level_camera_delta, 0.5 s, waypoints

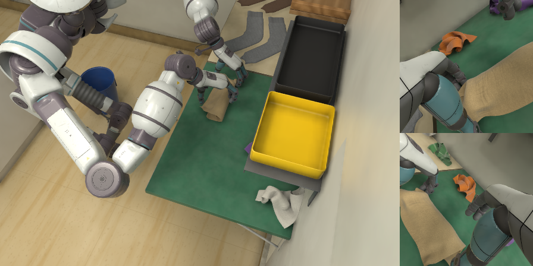R 53 1015 857, 8 100 1, 99 -8 10, 95, tips 21 0 153, 30 115 155, 6 116 155. L 118 1097 1034, 0 100 -2, -92 1 38, 92, tips 21 10 153, 29 -104 155, 6 -101 155. Base. Camera 1918, -1 83 56, 100 1 0

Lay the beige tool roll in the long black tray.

R500500500500500499501t500500500i500500500m500500500 L500500500500500500491t500500500i501509500m500510500 B500500500
